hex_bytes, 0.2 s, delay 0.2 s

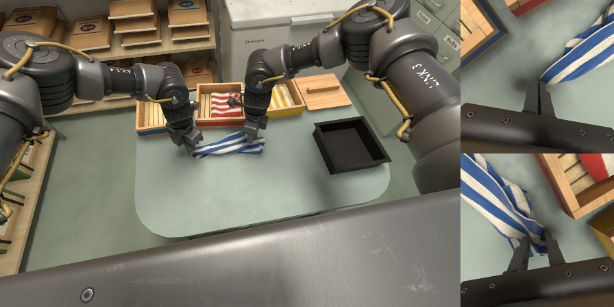R 77 645 435, 0 100 0, 30 0 95, 28. L -144 643 385, 0 100 0, 81 0 -58, 2. Camera 683, 0 87 49, 100 0 0

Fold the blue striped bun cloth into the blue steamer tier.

80185B7DE800800800BFC800800800800800800FFF
